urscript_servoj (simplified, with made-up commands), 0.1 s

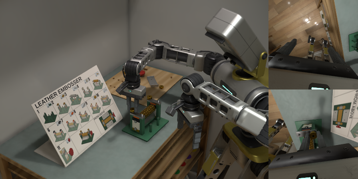R joints 90 53 -83 104 92 -97 8, 440 -238 137, 0 0 -100, 69 -73 0, 24. L joints 123 45 -97 111 -62 97 -113, 369 165 263, 0 0 -100, 0 -100 0, 110. Torso joints 414. Base. Camera 862 1045 1045, -27 -81 -51, -95 32 -1
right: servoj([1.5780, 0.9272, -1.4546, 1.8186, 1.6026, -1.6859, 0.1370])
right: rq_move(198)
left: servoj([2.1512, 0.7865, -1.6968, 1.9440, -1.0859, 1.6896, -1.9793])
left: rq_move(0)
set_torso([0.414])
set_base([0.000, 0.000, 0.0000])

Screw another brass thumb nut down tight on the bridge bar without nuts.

right: servoj([1.5906, 0.9300, -1.4756, 1.8196, 1.6068, -1.6751, 0.6503])
right: rq_move(255)
left: servoj([2.1505, 0.7861, -1.6973, 1.9447, -1.0869, 1.6889, -1.9786])
set_base([0.000, 0.000, -0.0002])
